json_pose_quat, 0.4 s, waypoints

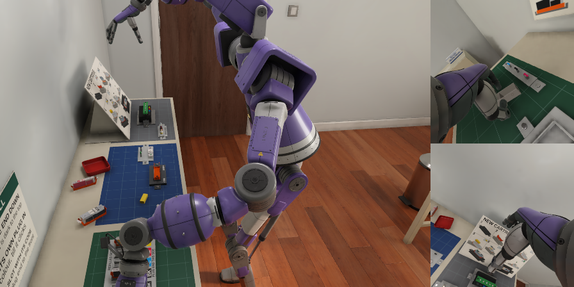R 480 -369 428, 0 0 -100, 100 0 0, 96, tips 15 -12 123, 21 106 124, 4 106 125, -13 107 122. L 468 571 16, 1 4 -100, -26 -96 -4, 16, tips 17 -25 106, 17 -69 108, 6 -44 74, -10 -40 66. Base. Camera 360 1001 773, -16 -84 -52, -98 17 4
{"right": {"position": [0.480, -0.369, 0.428], "rotation": [0.000, 0.707, 0.707, 0.001], "gripper": 0.096, "thumb": [0.015, -0.012, 0.123], "index": [0.021, 0.106, 0.124], "middle": [0.004, 0.106, 0.125], "ring": [-0.013, 0.107, 0.122]}, "left": {"position": [0.468, 0.571, 0.016], "rotation": [0.021, -0.991, 0.133, 0.000], "gripper": 0.016, "thumb": [0.017, -0.025, 0.106], "index": [0.017, -0.069, 0.108], "middle": [0.006, -0.044, 0.074], "ring": [-0.010, -0.040, 0.066]}, "base": [0.000, 0.000, 0.000]}

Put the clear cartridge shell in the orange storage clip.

{"right": {"position": [0.479, -0.368, 0.428], "rotation": [0.000, 0.707, 0.707, 0.000]}, "left": {"position": [0.468, 0.571, 0.010], "rotation": [0.022, -0.992, 0.126, -0.005], "gripper": 0.015, "thumb": [0.017, -0.028, 0.106], "index": [0.017, -0.067, 0.108], "ring": [-0.010, -0.040, 0.065]}}
